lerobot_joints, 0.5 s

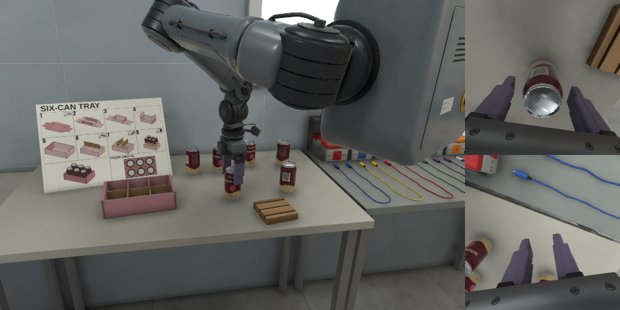R joints 120 71 -131 132 -74 -1 56, 339 -342 149, 0 0 -100, -100 -2 0, 32. L joints 103 9 -124 99 -56 8 -107, 442 39 82, 0 0 -100, -96 27 0, 78. Torso joints 580. Base. Camera -254 642 511, 70 -61 -36, -65 -76 2
{"right_j1.pos": 120.0, "right_j2.pos": 70.6, "right_j3.pos": -130.9, "right_j4.pos": 131.7, "right_j5.pos": -74.2, "right_j6.pos": -1.1, "right_j7.pos": 56.4, "right_grip.pos": 34, "left_j1.pos": 102.9, "left_j2.pos": 8.9, "left_j3.pos": -124.5, "left_j4.pos": 99.1, "left_j5.pos": -56.2, "left_j6.pos": 8.0, "left_j7.pos": -107.0, "left_grip.pos": 83, "t1.pos": 579.7, "forward.pos": 0.0, "left.pos": 0.0, "turn_left.pos": 0.0}

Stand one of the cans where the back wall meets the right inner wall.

{"right_j1.pos": 120.1, "right_j2.pos": 70.6, "right_j3.pos": -130.9, "right_j4.pos": 131.7, "right_j5.pos": -74.2, "right_j6.pos": -1.0, "right_j7.pos": 56.4, "right_grip.pos": 34, "left_j1.pos": 103.5, "left_j2.pos": 8.4, "left_j3.pos": -125.4, "left_j4.pos": 99.3, "left_j5.pos": -55.1, "left_j6.pos": 8.3, "left_j7.pos": -106.5, "left_grip.pos": 46, "t1.pos": 579.1, "forward.pos": 0.1, "left.pos": -0.1, "turn_left.pos": 0.0}
